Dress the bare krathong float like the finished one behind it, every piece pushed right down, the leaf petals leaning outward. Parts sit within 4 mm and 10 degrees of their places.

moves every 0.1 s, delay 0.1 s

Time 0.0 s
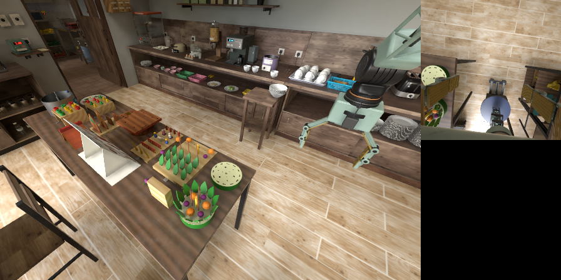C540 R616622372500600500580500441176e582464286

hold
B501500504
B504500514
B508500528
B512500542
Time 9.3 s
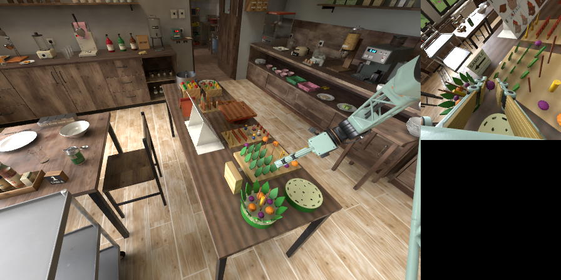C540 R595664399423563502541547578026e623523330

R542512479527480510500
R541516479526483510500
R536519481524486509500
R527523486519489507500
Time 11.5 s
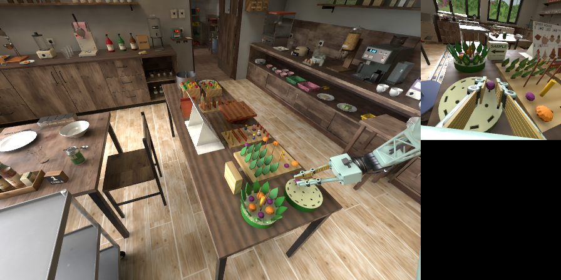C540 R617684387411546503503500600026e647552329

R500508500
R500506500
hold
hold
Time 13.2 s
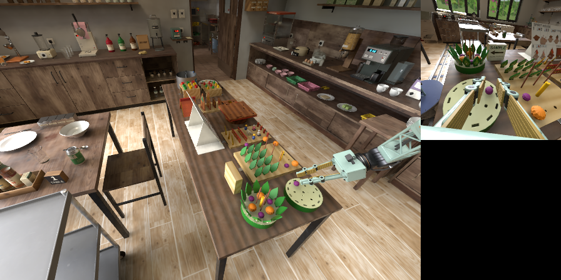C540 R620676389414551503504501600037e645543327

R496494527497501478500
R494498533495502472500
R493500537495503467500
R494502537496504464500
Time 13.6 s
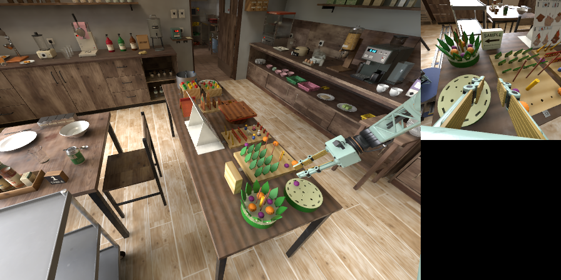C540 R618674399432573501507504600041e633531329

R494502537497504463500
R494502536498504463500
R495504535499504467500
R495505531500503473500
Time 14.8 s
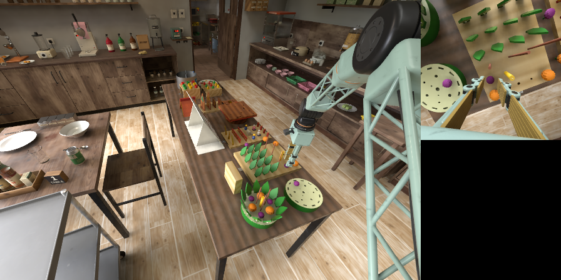C540 R615682423500600500518500598041e590516341

R499501500
hold
hold
hold
hold
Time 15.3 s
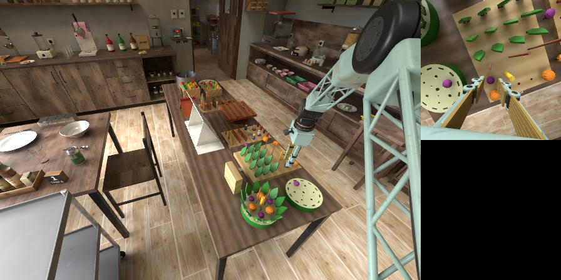C540 R614682423500600500518500598041e590516340

R500508499
R499515498
R499519499
R499515500500500500484
R500509500
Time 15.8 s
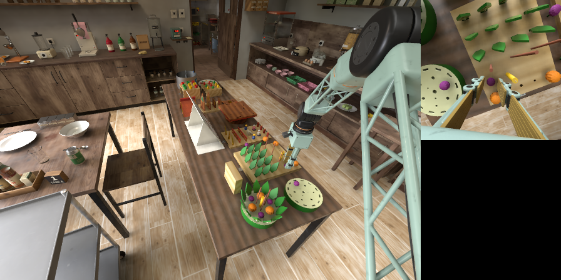C540 R614688422500600500518500598041e591520343

R500505500
hold
hold
R500501500500500500497
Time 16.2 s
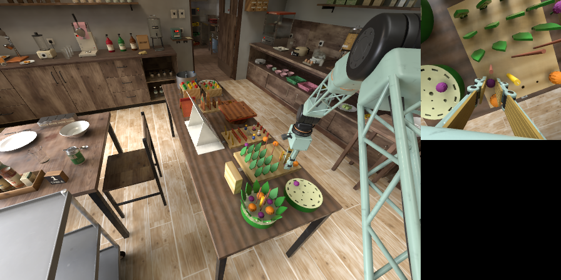C540 R614690422500600500518500598026e591521343

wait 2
R500490500
R501479499
R503473494
R506477486500499500500
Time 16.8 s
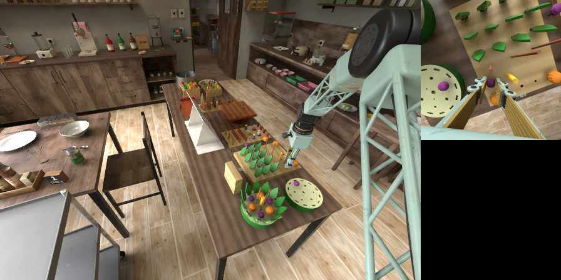C540 R614684422500600500518500598026e590516340

R511482472499497500500
R516482458499496500500
R522483448499495500500
R524485443499494500500
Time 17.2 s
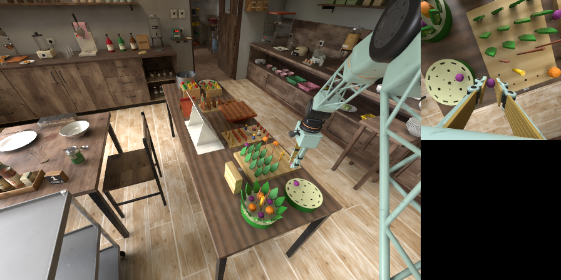C540 R618677412500600501515499599026e592508334

R524487442499494500500
R522490444498494501500
R520494451498496501500
R517500460498497500500
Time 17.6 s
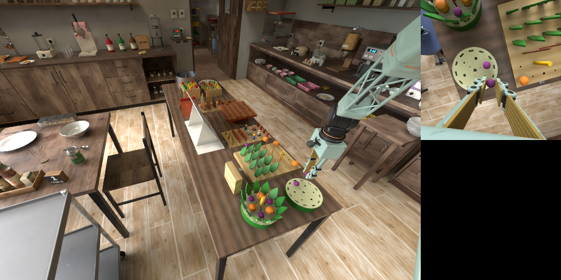C540 R629671386500600502506498600026e600493317

R511509473
R506515484498498500500
R503518494
R501515498
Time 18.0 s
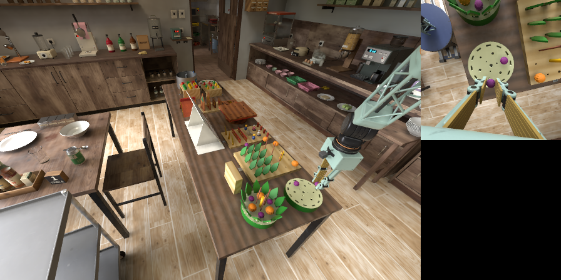C540 R633675376499600501503499600026e604493316

R500509500
R500505500499500499500
hold
hold
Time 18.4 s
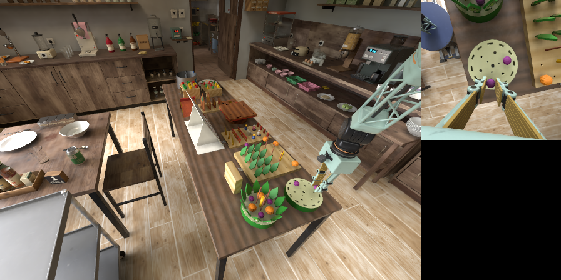C540 R633679376500600500502500600026e604495318

hold
hold
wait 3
R499504500
R499508500
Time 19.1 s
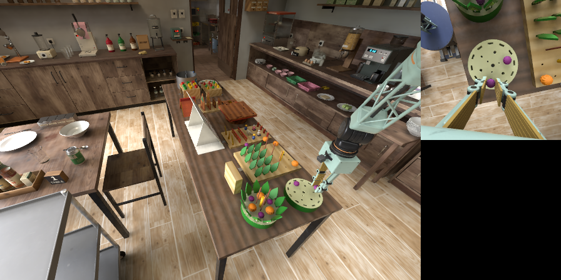C540 R633679376500600500503500600026e604496318

R499510501
R500509500
R500509500
R500511500
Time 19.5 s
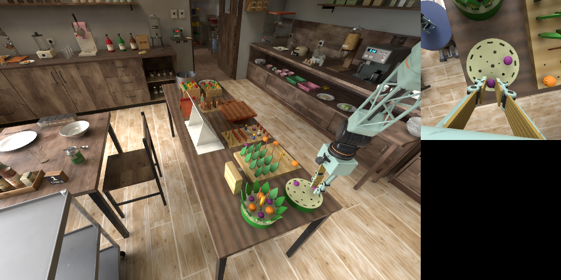C540 R633682376500600500503500600026e605498320

R500512501
R500511501
hold
hold
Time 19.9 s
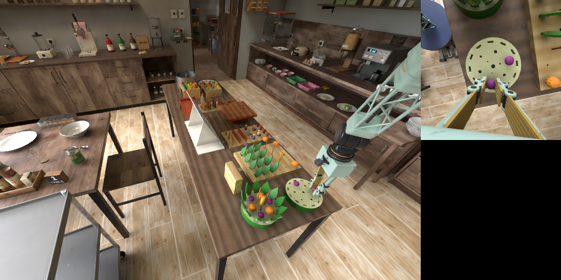C540 R633685376500600500503500600026e606500321

hold
R500497501
R500492501
R500490500
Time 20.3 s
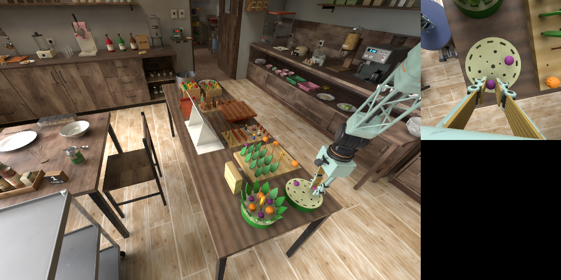C540 R633684376500600500503500600026e605499321

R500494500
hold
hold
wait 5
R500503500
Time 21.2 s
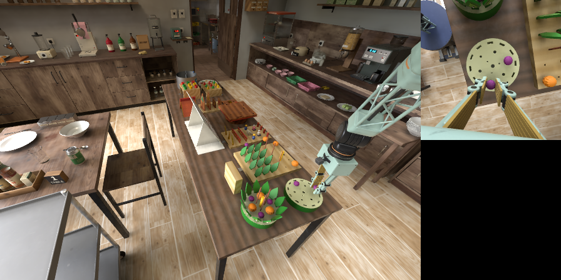C540 R633682376500600500503500600026e605498320

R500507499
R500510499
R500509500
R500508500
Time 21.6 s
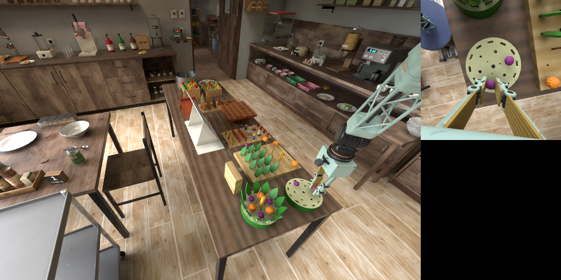C540 R633686376500600500503500600026e606500321

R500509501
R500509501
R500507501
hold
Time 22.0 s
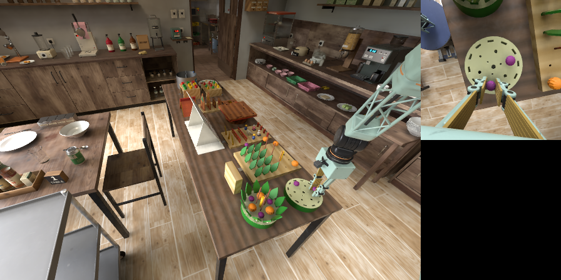C540 R633687376500600500503500600026e606501322

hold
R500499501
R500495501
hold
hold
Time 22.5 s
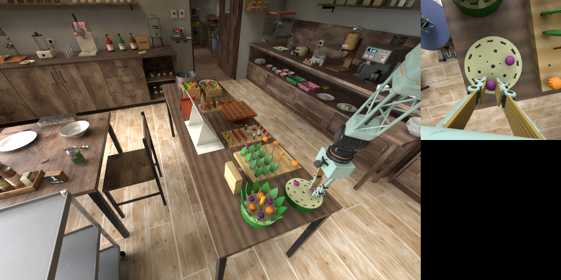C540 R633686376500600500503500600025e606500322

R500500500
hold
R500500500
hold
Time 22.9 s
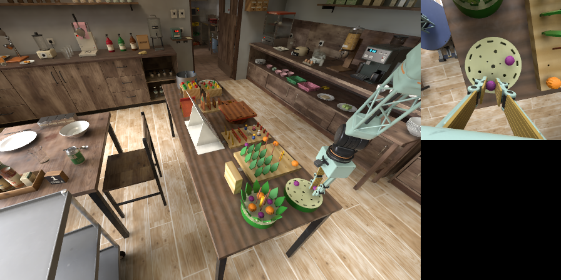C540 R633686376500600500503500600025e606500322

R500497500500500500516
R500487500
R500475500500499500500
R500465499500496500500
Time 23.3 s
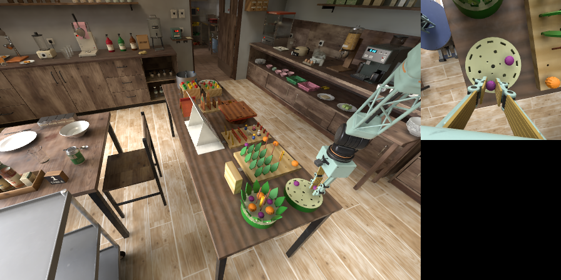C540 R633683376500600500502500600034e605497319

R499462499500493500500
R499466499500493500500
R499478499499495501500
R500499499
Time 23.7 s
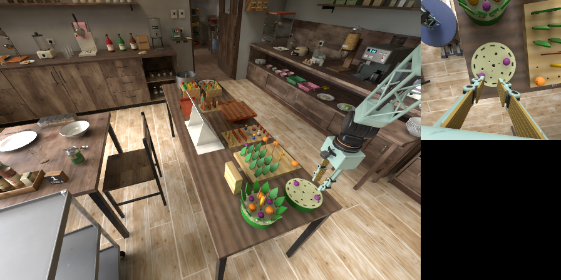C540 R632668376501600501494499600041e601488312

R500515500
R500520501
R500514500
R500507500
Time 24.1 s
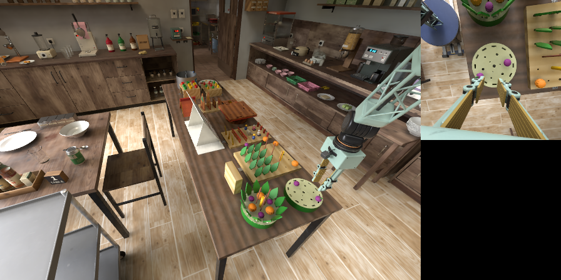C540 R632672375500600500493500600041e603491314

R500503500
R500501500
hold
hold
